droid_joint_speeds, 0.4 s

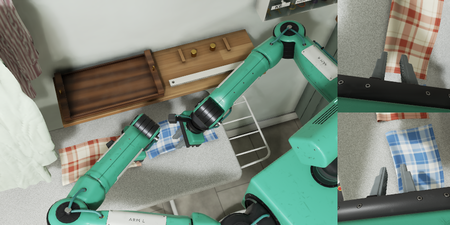R joints 82 13 -96 112 -119 67 35, 469 128 964, 24 37 -90, 93 -37 9, 25. L joints 98 52 -114 120 -112 85 -40, 532 299 960, 21 29 -93, 93 -37 10, 25. Torso joints 676. Base. Camera -41 532 2311, 40 -29 -87, -59 -81 0

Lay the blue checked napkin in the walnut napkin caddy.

[-0.06, 0.55, -0.01, 0.48, -0.01, -0.06, -0.07, 0.77, -0.12, -0.51, 0.12, 0.04, 0.17, 0.22, 0.50, 0.77, 0.001, 0.000, 0.000, 0.000]
